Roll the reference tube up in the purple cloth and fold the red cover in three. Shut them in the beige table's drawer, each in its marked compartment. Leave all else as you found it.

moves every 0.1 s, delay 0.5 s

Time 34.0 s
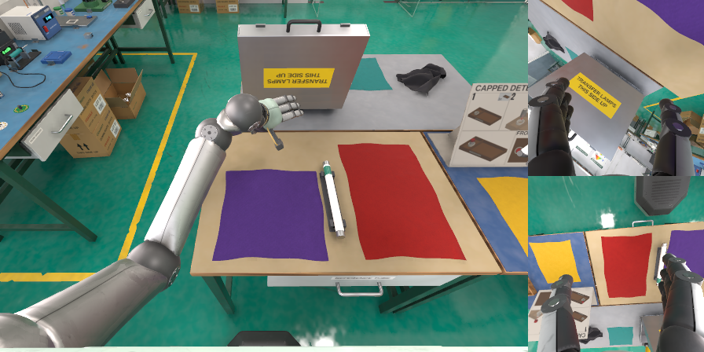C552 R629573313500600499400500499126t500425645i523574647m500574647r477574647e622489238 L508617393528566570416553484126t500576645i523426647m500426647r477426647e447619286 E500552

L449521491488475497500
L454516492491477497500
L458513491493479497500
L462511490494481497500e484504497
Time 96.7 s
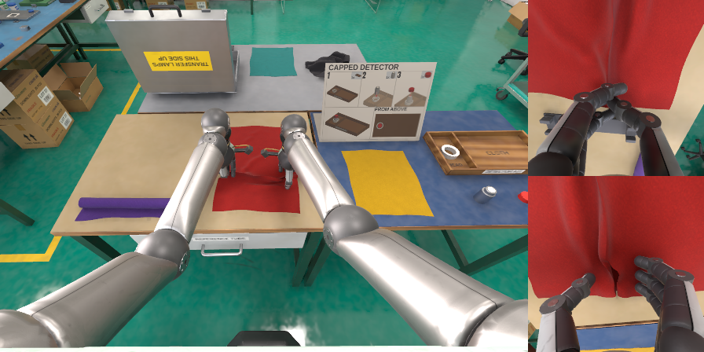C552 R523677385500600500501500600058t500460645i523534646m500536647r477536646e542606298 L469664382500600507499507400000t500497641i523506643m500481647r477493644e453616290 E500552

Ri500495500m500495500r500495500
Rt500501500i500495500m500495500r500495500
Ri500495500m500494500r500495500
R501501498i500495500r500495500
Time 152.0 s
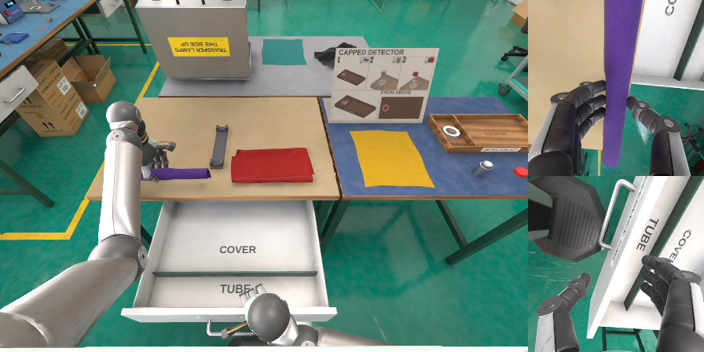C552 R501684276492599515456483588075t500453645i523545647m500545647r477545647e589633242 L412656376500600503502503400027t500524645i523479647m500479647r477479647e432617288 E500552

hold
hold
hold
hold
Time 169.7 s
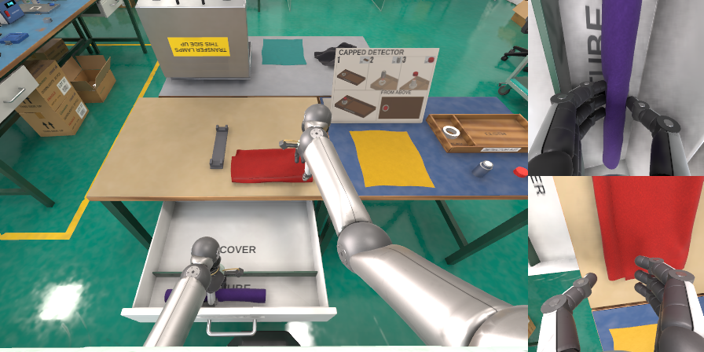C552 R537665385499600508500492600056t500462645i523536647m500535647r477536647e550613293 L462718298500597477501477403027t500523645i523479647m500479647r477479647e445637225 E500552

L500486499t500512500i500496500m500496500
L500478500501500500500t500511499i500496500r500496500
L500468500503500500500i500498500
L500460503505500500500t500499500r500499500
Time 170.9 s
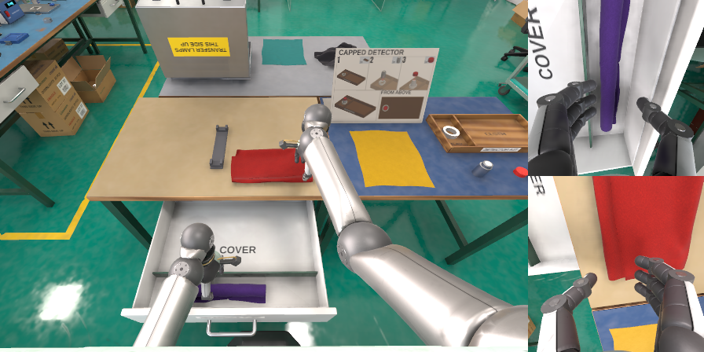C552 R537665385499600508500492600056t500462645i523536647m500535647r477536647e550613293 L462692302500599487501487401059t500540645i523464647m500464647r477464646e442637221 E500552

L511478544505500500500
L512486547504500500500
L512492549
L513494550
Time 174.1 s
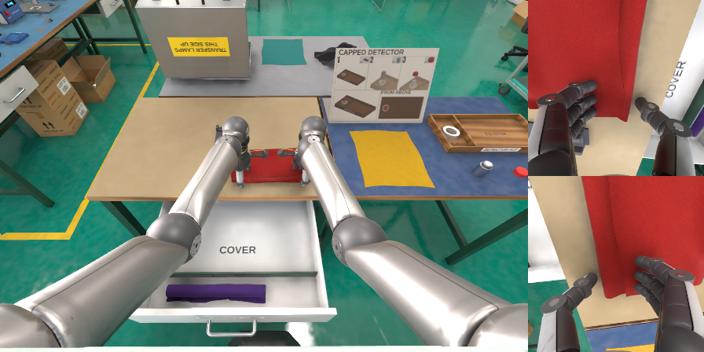C552 R536677387499600507499493600055t500463645i523536647m500535647r477535647e547611295 L481674387500600507501507400057t500538644i523464647m500464647r477464646e459609295 E500552

R500501503t500505500i500495500m500494500r500495500 L499502503t500499500i500505500m500506500r500505500
R500501502t500506500i500495500m500494500r500495500 L499502502i500505500m500506500r500505500
R500501503i500495500m500494500r500495500 L499502503i500505500m500506500r500505500
R501501503i500495500m500494500r500495500 L499502503t500499500i500505500m500506500r500505500
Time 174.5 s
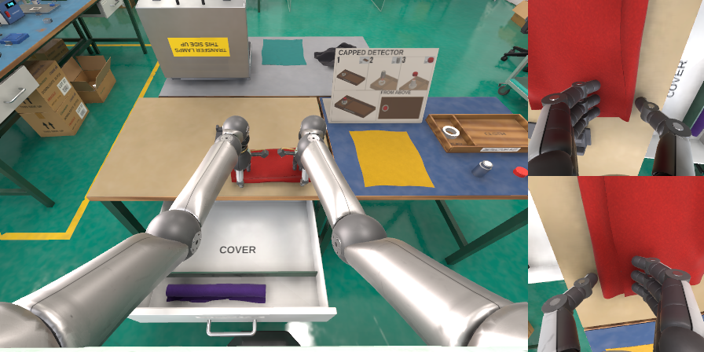C552 R536677388499600507500493600048t500463645i523530647m500529647r477530647e547610296 L481674389500600507501507400051t500538645i523470647m500469647r477469646e459608297 E500552

R501501503t500506500i500495500m500494500r500495500 L499502503t500499500i500505500m500506500r500505500
R500501503i500495500m500494500r500495500 L499502502t500499500i500505500m500506500r500505500
R500501503t500506500i500495500m500494500r500495500 L499502502t500499500i500505500m500506500r500505500
R500501503t500506500i500495500m500494500r500495500 L499502502t500499500i500505500m500506500r500505500
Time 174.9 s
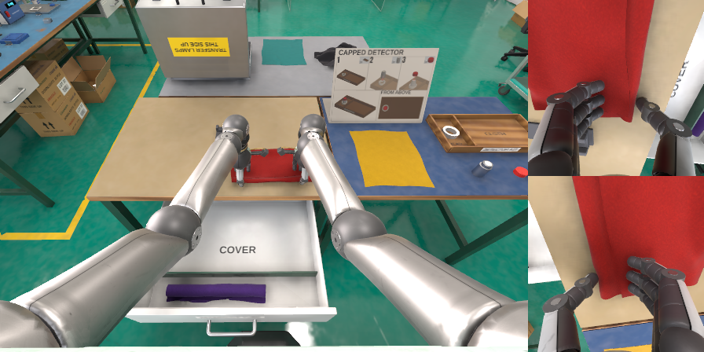C552 R536677389499600507500493600040t500465645i523524647m500522647r477524647e547608297 L481674390500600507501507400046t500539645i523476647m500476647r477475647e459606298 E500552

R500501503t500506499i500495500m500494499r500495500 L499502502t500499500i500505500m500506499r500505500
R500502503t500507499i500495500m500494499r500495500 L500502502t500499500i500505500m500507499r500505500
R500501503i500495500m500494500r500495500 L500502502t500499500i500505500r500505500
R500501502i500495500m500495500r500495500 L499502502t500499500i500505500m500505500r500505500
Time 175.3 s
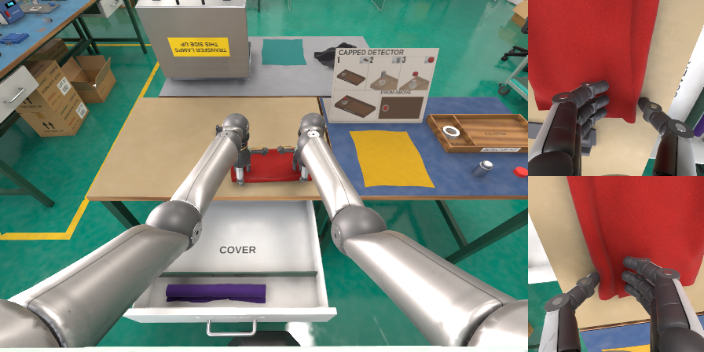C552 R536677391499600507500493600031t500467646i523519647m500515647r477519647e546607299 L481674391500600507501507400042t500543645i523481647m500483647r477480647e460604300 E500552

R500501502t500506500i500495500m500495500r500495500 L499502502t500499500i500505500m500505500r500505500
R500501502i500495500m500495500r500495500 L499502501i500505500m500505500r500505500
Rt500505500i500495500m500495500r500495500 L499502500t500499500i500505500m500505500r500505500
Rt500506500i500495500r500495500 Li500505500m500505500r500505500
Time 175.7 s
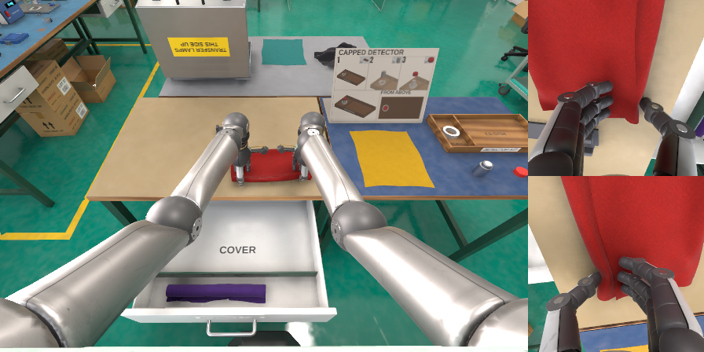C552 R536677392500600507500493600021t500470645i523513647m500508646r477513647e546605300 L481674393500600507500507400038t500545645i523487647m500490647r477486646e460602301 E500552

Rt500506500i500494500r500494500 Li500506500m500504500r500505500
Rt500506500i500495500r500494500 Li500506500r500505500
Rt500506500 Lr500505500
Rt500507499 Lt500497501i500502499r500501500
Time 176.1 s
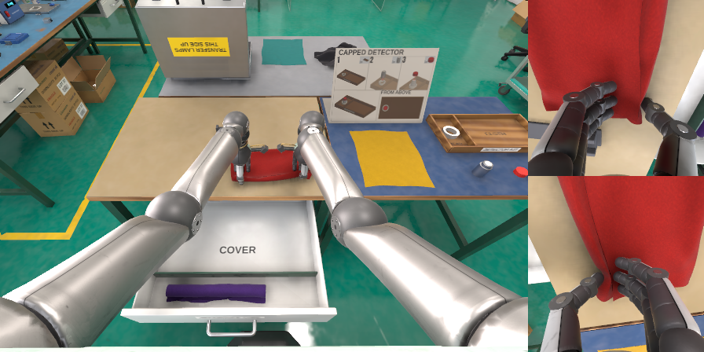C552 R536677393500600507500493600012t500474645i523507647m500503647r477508647e546603301 L481674394500600507500507400033t500546645i523492647m500495647r477491646e460600302 E500552

Rt500507499r500498499 Lt500491500i500504497m500504498r500503498
Rt500507497i500497498m500497498r500495498 Lt500486499i500507496m500506497r500505497
Rt500511496i500494497m500494497r500493497 Lt500485498m500507497r500506497
Rt500515494i500492496m500492496r500491496 Li500505498r500505498
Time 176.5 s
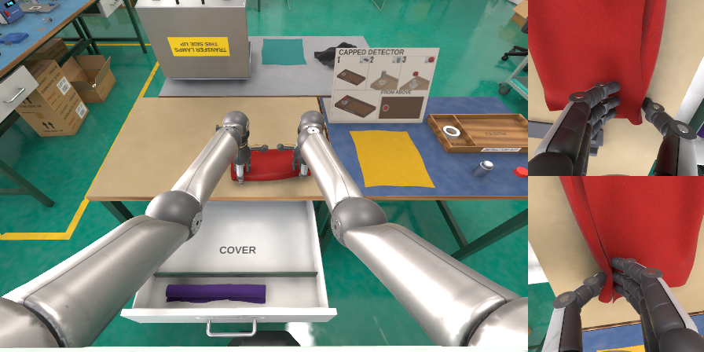C552 R536677393500600508499492600006t500478646i523502647m500501647r477504647e546603301 L481674394500600508500508400029t500546645i523497647m500499647r477496647e460600302 E500552

Lt500489499m500502499r500505499
Lt500491499i500502500r500505499
Lt500491499
Lt500492499
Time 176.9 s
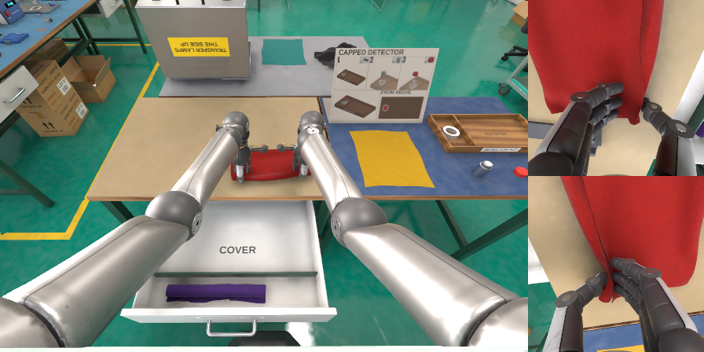C552 R536677393500600508499492600003t500481645i523500647m500501647r477502647e546604301 L481674394500600507500507400020t500541645i523502645m500503645r477499645e460600302 E500552

hold
Lt500494499
L499500498
hold
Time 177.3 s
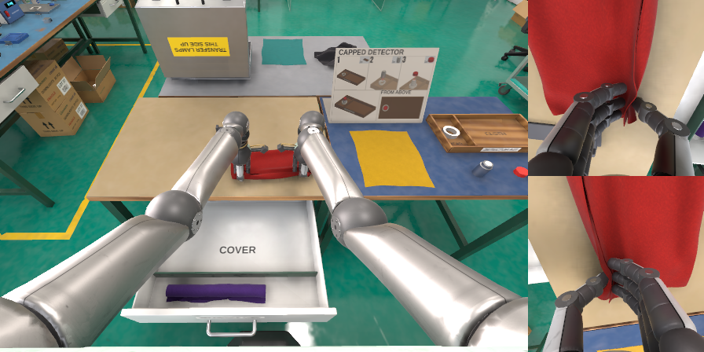C552 R536677393500600508500492600002t500482645i523498645m500501647r477499646e546604301 L481675394500600507500507400008t500532644i523506644m500506643r477504644e460600302 E500552

hold
hold
hold
hold
R500490496502500500500 L500490494502500500500
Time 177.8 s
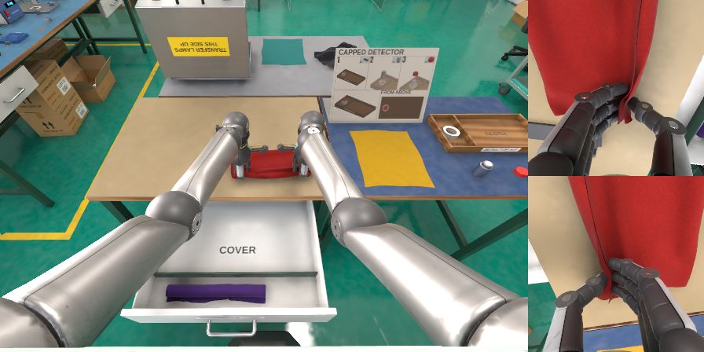C552 R536677393500600508500492600002t500482645i523498645m500501647r477499646e546604301 L481675394500600508500508400003t500526643i523506644m500506644r477506643e460600302 E500552

R499479492505500500500 L501479490505499500500
R498473486507500499500 L500473484507499500500
R497472480507500499500 L498471479507500500500t500497500
R496472475507500500500 L496472473507500500500
R494472471508500500500 L494472470508500500500
R493473468508500500500 L493473468508500500500
R492473467507500500500 L492474467508500500500t500497499
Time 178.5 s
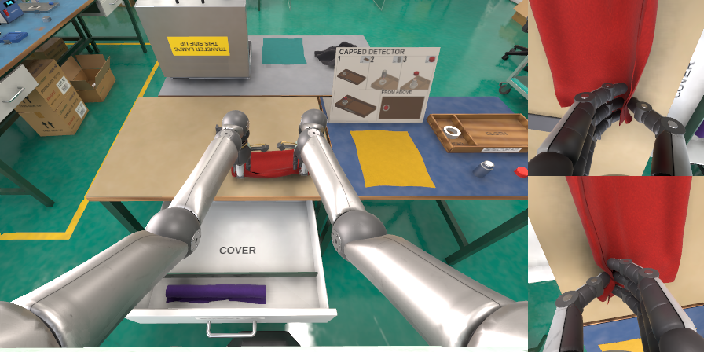C552 R536671391500599512499488599003t500483645i523497645m500503647r477497645e547608296 L481669391500599512501512401002t500525643i523506644m500505644r477506643e459607296 E500552

R491476467507501500500 L491476467507500500500
R490480468507501500500 L490480468506500500500
R488486469506500500500 L487486469506500500500
R485491471506500500500 L485491470506500500500
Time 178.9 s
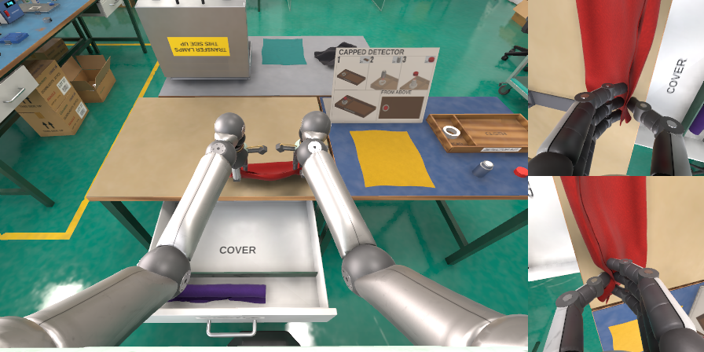C552 R533659381500597524499476597003t500483645i523496645m500503648r477497645e552621284 L479657380500597524501524403002t500524643i523506644m500505644r477506643e453621283 E500552

R483495472505500500500 L484495472505500501500
R484497473504500500500 L484497474504500501500
R490498484503500500500 L490498484502500500500
hold
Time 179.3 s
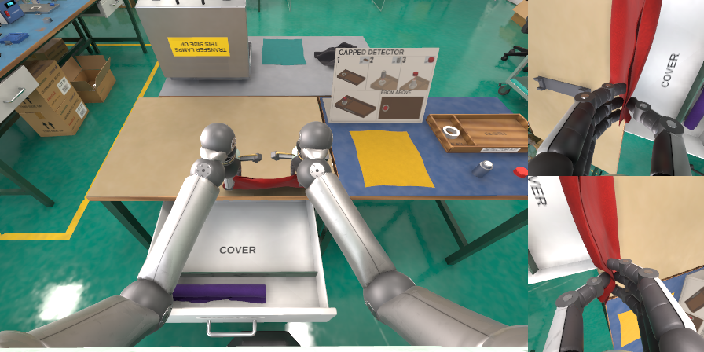C552 R529650367500594535500465594003t500483644i523496645m500503648r477497645e563627274 L475648367500594535502535406002t500524643i523506644m500504644r477506643e445629271 E500552

L500500500500500500500
hold
L500499499
hold
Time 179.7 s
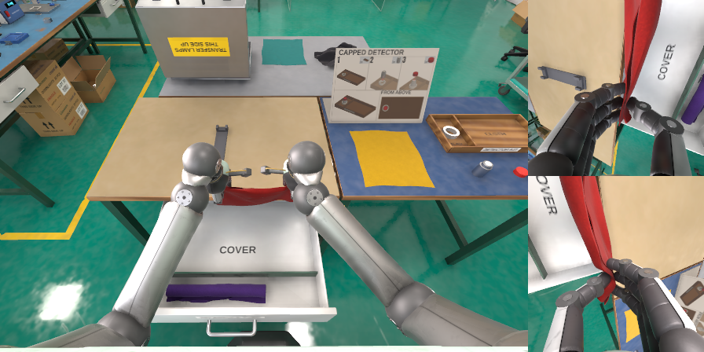C552 R523648356500591542500458591003t500483644i523496645m500504648r477497645e573629270 L469646356500591542501542409002t500524643i523506644m500504644r477506643e436633259 E500552

hold
hold
hold
R500499499
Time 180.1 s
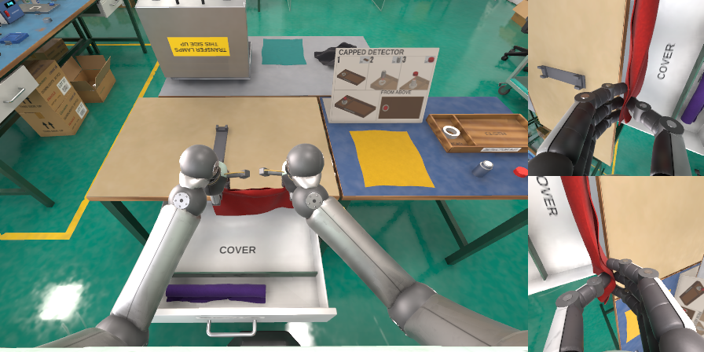C552 R522648356500591542500458591003t500483644i523496645m500504648r477497645e573629269 L468646355500591542501542409002t500524643i523506644m500504644r477506643e435634256 E500552

hold
hold
hold
hold
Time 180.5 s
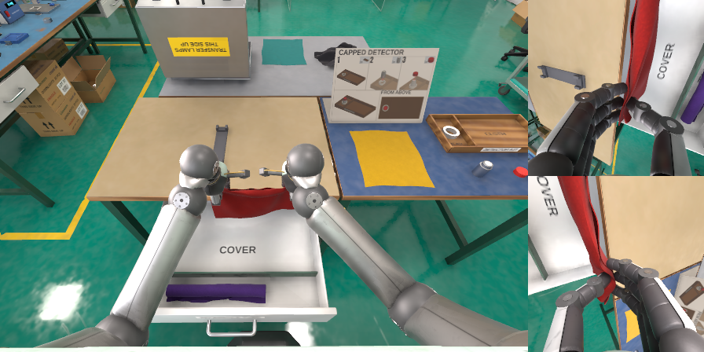C552 R522648356500591542500458591003t500483644i523496645m500504648r477497645e574629270 L468646355500591542501542409002t500524643i523506644m500504644r477506643e435634257 E500552

hold
hold
hold
hold
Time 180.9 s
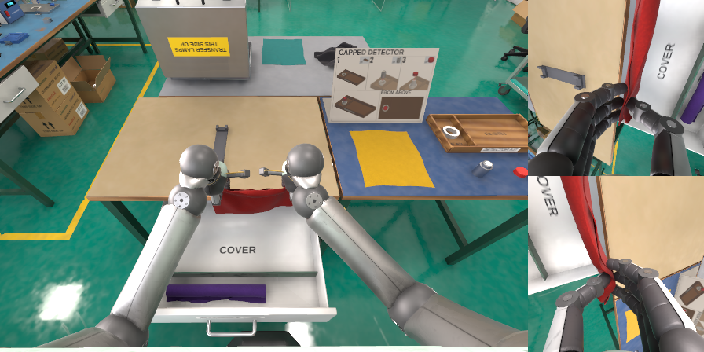C552 R522648356500591542500458591003t500483644i523496645m500504648r477497645e574629270 L468646355500591542501542409002t500524643i523506644m500504644r477506643e435634257 E500552

hold
hold
hold
R500520499502500500500 L500520499503501500500
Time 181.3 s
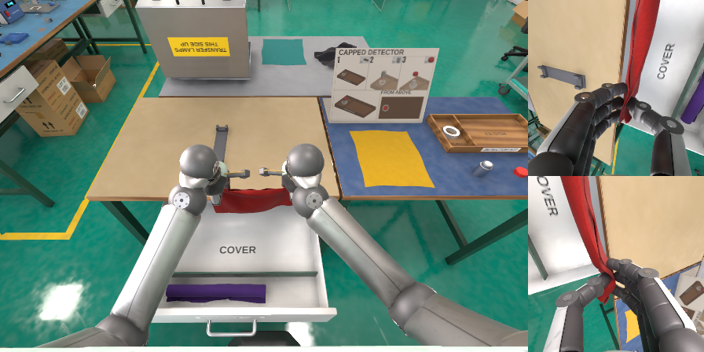C552 R522648356500591542500458591003t500483644i523496645m500504648r477497645e574629270 L468646355500591542501542409002t500524643i523506644m500504644r477506643e435634257 E500552

R500542499505500500500 L500542499506501500500
R500550499506500500500 L499549499507500500500
R500548501506500500500 L499547501507500500500
R499548502506500500500 L499548503506500500500
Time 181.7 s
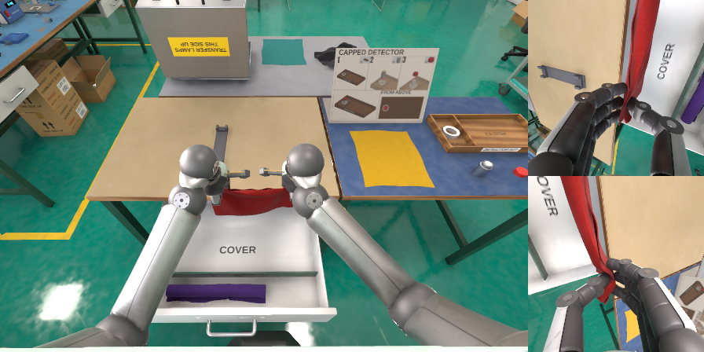C552 R522648356500591542500458591003t500483644i523496645m500504648r477497645e574629270 L468646355500591542501542409002t500524643i523506644m500504644r477506643e435634257 E500552

R500546503506500500500e476508471 L500546504506500500500
R501546503506500500500e478506475 L500545505506500500500
R500544501505500500500e485504482 L500543502505500500500
R500537494501500501500e492502488 L500537494501500500500
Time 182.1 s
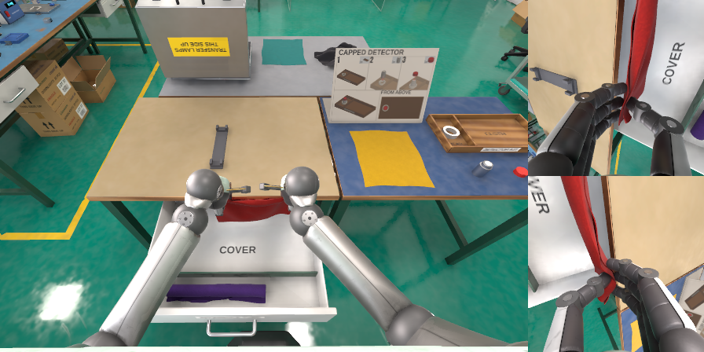C552 R522665356500588548500452588003t500484644i523496645m500504648r477497645e571633260 L468662356500587549501549413002t500523643i523506644m500504644r477506643e431635250 E500552

R500531485497500501500e494501489 L500531486496501500500
R501528476493500500500 L500527479492501500500
R500525471490500500500 L501523474490500500500
R500523471489500500500 L501522472489500500500
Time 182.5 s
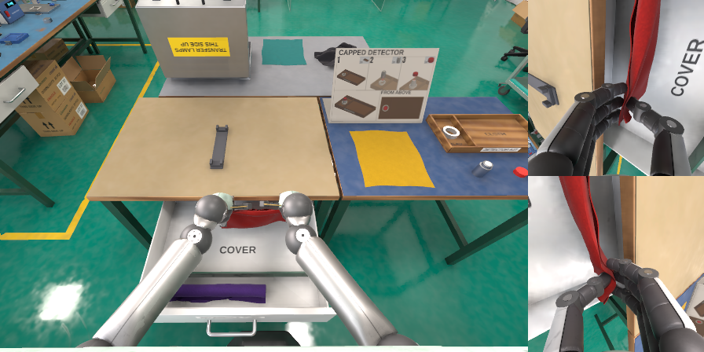C552 R522685358500584555500445584003t500484644i523496645m500504648r477497645e562636248 L468683359500583556500556417002t500523643i523506644m500504644r477506643e427635246 E500552

R500521472489500500500 L500521473489500500500
R501520473488500500500 L500520474489500500500
R501519474488500500500 L500518474489500500500
R500518476489500500500 L500517475489500500500
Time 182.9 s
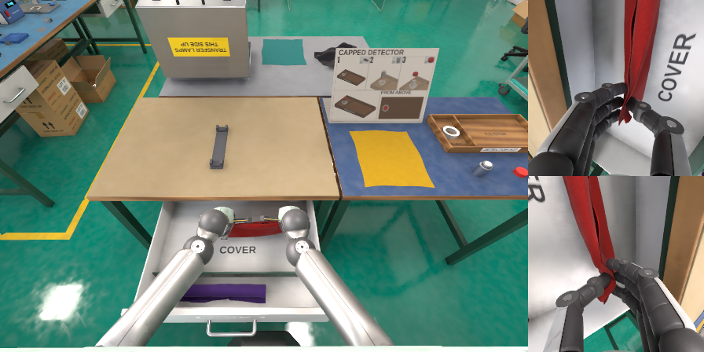C552 R522699350500587549500451587003t500484644i523496645m500504648r477497645e560637243 L468696352500587549500549413002t500523643i523506644m500504644r477506643e428636243 E500552

R500518476489499500500 L501518476489500500500
R500517480490499500500 L500517481490499500500
R500515488492500500500 L500514488492500500500
R500513497494500500500 L500512497494500501500
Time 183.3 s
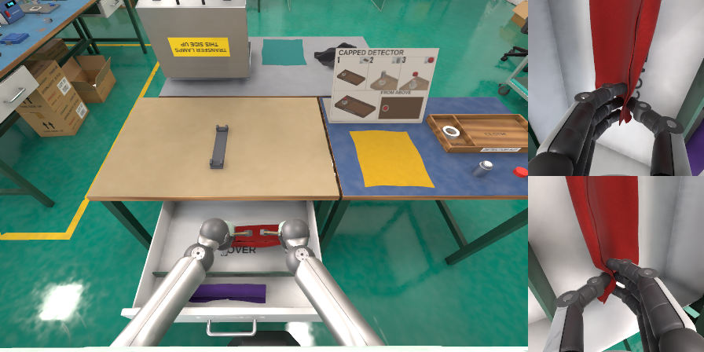C552 R522708338500594533500467594002t500484644i523496645m500504648r477496645e558637240 L468706340500594534500534406002t500523643i523506644m500504644r477506643e432637238 E500552

R500510504496500500500 L501510504496500500500
R500505504 L500506504497500500500
L500501501499500500500
L500498499
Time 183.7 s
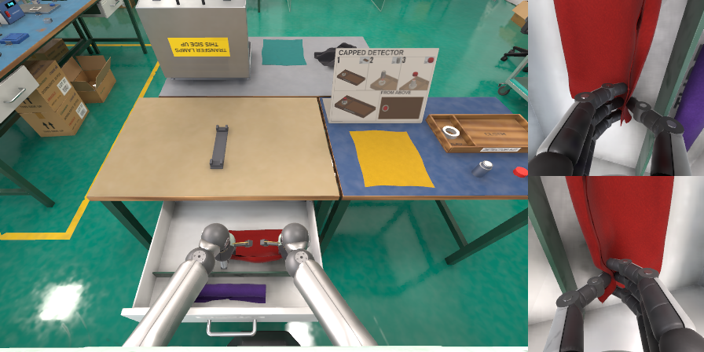C551 R522716329500598518499482598002t500484644i523496645m500504648r477496645e555637238 L468714331500598519501519402002t500523643i523506644m500504644r477506643e437637236 E500552

hold
hold
hold
R500500500
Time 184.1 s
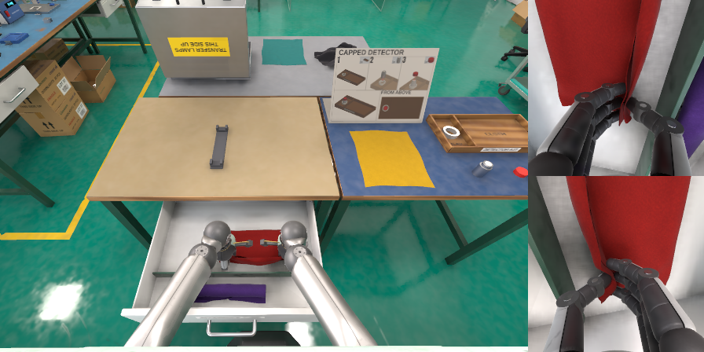C552 R522720329500599513499487599002t500484644i523496645m500504648r477496644e552637242 L468718332500599514500514401002t500523643i523506644m500504644r477506643e440637240 E500552

R500500500
hold
hold
R501500499500501500500t500510496i500498499r500498499
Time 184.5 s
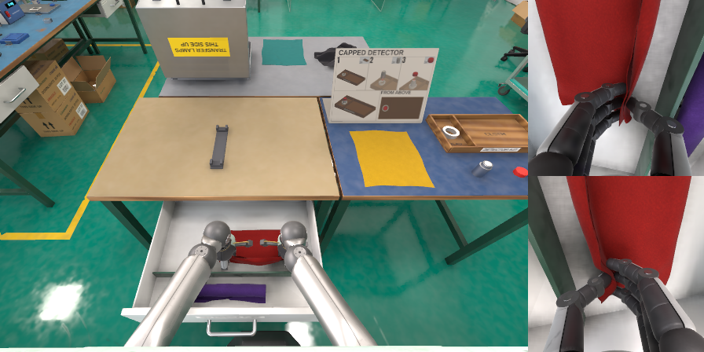C552 R522720330500599514499486599002t500484644i523496645m500504648r477496644e552637242 L468718332500599514500514401002t500523643i523506644m500504644r477506643e440637240 E500552

Rt500506497i500504500m500496497r500504500 L501499499500501500500t500498500i500494501m500496501r500494502
Rt500499500i500515502m500508499r500515502 L501499498t500498501i500485502m500484502r500484503
R501499498t500494500i500517501m500512498r500517501 L500499498500499500500t500499502i500481502m500483501r500480502
Rt500492501i500520501m500515499r500520501 L500498498i500478502m500480501
R500498497i500514501m500512500r500514501 L501497497m500486501r500485501
R500494494t500497501 L501494493i500491501
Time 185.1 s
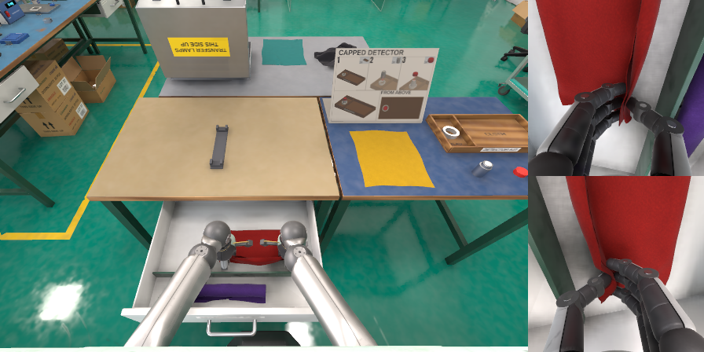C552 R522720330500599514500486599002t500484644i523496645m500504648r477496644e552637242 L468718332500599514500514401002t500523643i523506644m500504644r477506643e440637240 E500552

R501490490 L500490489r500494501
R501483489501500500500m500501500 L500483488501500500500
R501476490 L500476489
R500469491502499500500 L499469492502500500500
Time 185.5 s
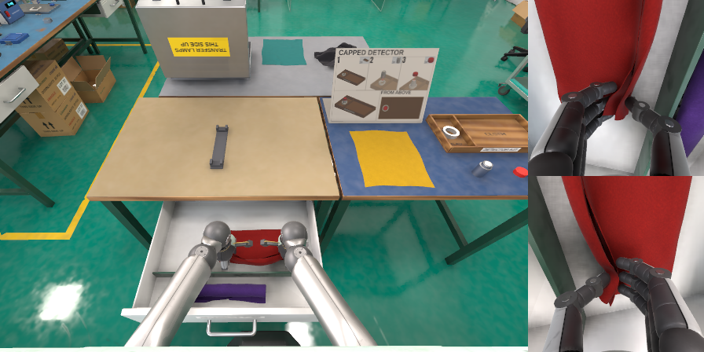C552 R522720329500599513500487599015t500481644i523512646m500513646r477511645e552637242 L468717331500599514501514401017t500522644i523489646m500488646r477489645e440637240 E500552

R500464492502499500500 L496463495502500500500
R499464487502497500500 L488460494501500500500
R498467482502495500500 L479460494501500500500
R498470478502493500500 L473461493
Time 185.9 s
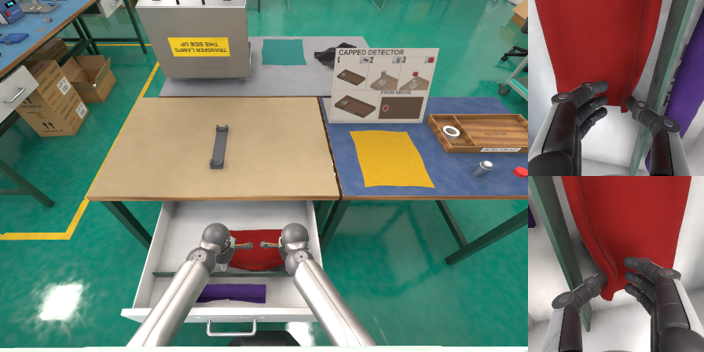C552 R523716326500599514500486599025t500478645i523520647m500521646r477520646e555637238 L469713327500599514501514401025t500523645i523480647m500480646r477480647e439637235 E500552

R497472476501492500500 L470462492
R497472475501492500500 L468462492
R498474477501493500500 L470465493
R499484485501495500500 L482478495
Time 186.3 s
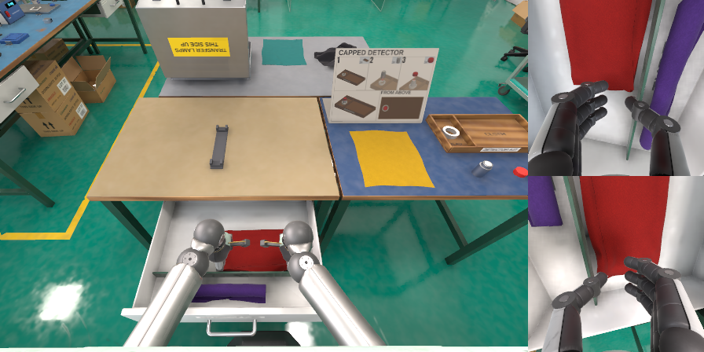C552 R522701322499598517498483598025t500478645i523520647m500521646r477520646e564638234 L466698325500599517501517401025t500522645i523480647m500480646r477480647e436637229 E500552

L494492499
R499499499 L499499500
hold
R498499496
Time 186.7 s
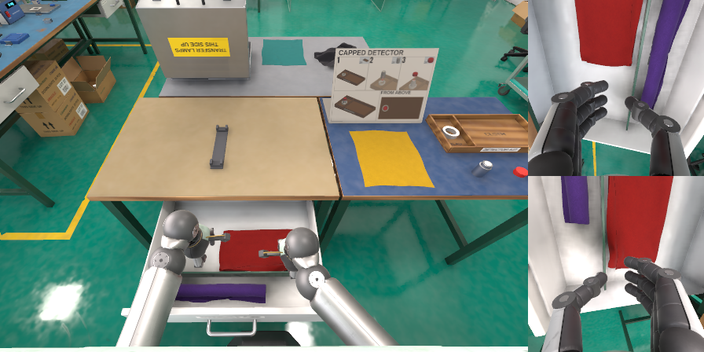C551 R521690313497598519488480597025t500478645i523520647m500521646r477520646e576636231 L455683322500598518501518402025t500522645i523480647m500480646r477480647e441637222 E500552

R489499481500497500500
R479500464500494499500
R475500455500493499500
R476500454500494500500
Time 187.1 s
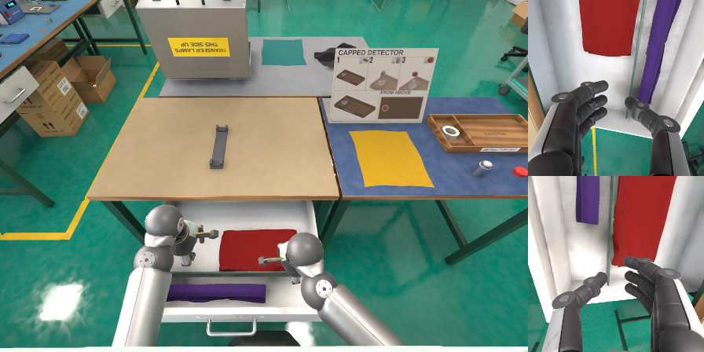C551 R521684308496598520482479596025t500478645i523520647m500521646r477520646e580635230 L448675320500598517501517402025t500522645i523480647m500480646r477480647e443637222 E500552

R477502453499494501500
R481505453498495500500
R486510455498497500500
R490516459498499500500
